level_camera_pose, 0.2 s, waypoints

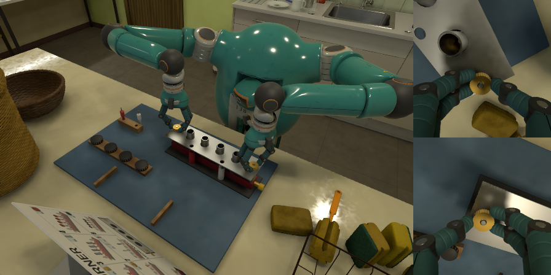R -90 570 684, 0 100 0, 98 0 -18, 18, tips 0 -18 145, 12 17 146, -12 16 146. L 156 571 516, 0 100 0, 92 0 38, 18, tips 0 18 145, 12 -16 146, -12 -18 146. Base. Camera 683, 2 67 74, 100 -2 0
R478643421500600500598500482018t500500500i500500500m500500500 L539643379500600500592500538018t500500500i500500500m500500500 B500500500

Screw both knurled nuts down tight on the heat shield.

R477643421500600500598500480003t500509497i500493498m500493498 L539643379500600501593500537003t500490496i500506498m500509497
